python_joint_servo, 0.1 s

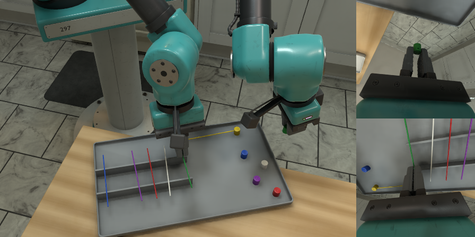R joints -21 58 87 -44 35 62, 745 -5 63, 26 1 -96, -12 -99 -4, 1. L joints -7 58 71 -38 62 113, 780 232 79, -1 23 -97, -99 10 3, 13. Camera 1149 -158 659, -61 22 -76, 34 94 0
right.servo_j([-0.365, 1.006, 1.524, -0.765, 0.610, 1.075])
right.gripper.move(0.001)
left.servo_j([-0.124, 1.019, 1.233, -0.666, 1.086, 1.968])
left.gripper.move(0.013)

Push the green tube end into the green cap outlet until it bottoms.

right.servo_j([-0.360, 0.998, 1.504, -0.664, 0.554, 1.004])
right.gripper.move(0.000)
left.servo_j([-0.131, 1.052, 1.135, -0.539, 1.202, 1.972])
left.gripper.move(0.000)
